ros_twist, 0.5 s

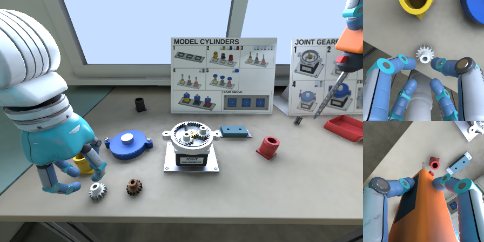R 374 -243 1164, 0 0 -100, 100 0 0, 35, tips 0 -24 122, 23 0 122, 0 24 122, -25 0 122. L 321 186 924, -1 1 -100, 98 -19 -1, 31, tips 0 22 123, 22 0 123, 0 -22 123, -22 0 123. Base. Head 0 35. Camera 164 0 1158, 82 0 -58, 0 -100 0

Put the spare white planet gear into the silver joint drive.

right_twist: {linear: {x: 0.000, y: 0.000, z: 0.000}, angular: {x: 0.00, y: 0.00, z: 0.00}}
right_gripper: {position: 0.020}
right_thumb: {thumb_x: 0.000, thumb_y: 0.000, thumb_z: 0.000}
right_index: {index_x: 0.002, index_y: -0.002, index_z: 0.000}
right_middle: {middle_x: 0.000, middle_y: 0.000, middle_z: 0.000}
right_ring: {ring_x: 0.000, ring_y: -0.002, ring_z: 0.000}
left_twist: {linear: {x: 0.005, y: -0.004, z: -0.072}, angular: {x: 0.00, y: 0.00, z: 0.00}}
left_gripper: {position: 0.031}
left_thumb: {thumb_x: 0.000, thumb_y: 0.000, thumb_z: 0.000}
left_index: {index_x: 0.000, index_y: 0.000, index_z: 0.000}
left_middle: {middle_x: 0.000, middle_y: 0.000, middle_z: 0.000}
left_ring: {ring_x: 0.000, ring_y: 0.000, ring_z: 0.000}
cmd_vel: {linear: {x: 0.000, y: 0.000}, angular: {z: 0.000}}
head: {pan: 0.00, tilt: 0.00}
